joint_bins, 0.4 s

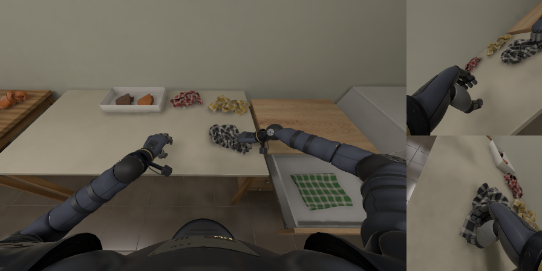R joints 56 49 -85 82 98 -36 -45, 540 -215 816, 1 0 -100, 46 89 0, 36, tips 15 21 124, 21 72 125, 4 72 125, -12 73 122, -27 75 109. L joints 5 45 -34 137 2 -63 45, 450 157 963, 36 -8 -93, -90 23 -37, 39, tips 15 -20 124, 21 -74 125, 4 -74 125, -13 -74 122, -28 -76 109. Torso joints 765. Base. Head 0 52. Camera 125 0 1470, 62 0 -79, 0 -100 0

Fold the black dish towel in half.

127 127 129 125 129 128 125 87 128 130 128 128 126 128 128 126 128 128 127 128 128 126 128 129 128 128 127 128 128 128 104 128 128 128 128 128 128 128 128 128 128 128 128 128 128 128 128 128 128 128 128 128
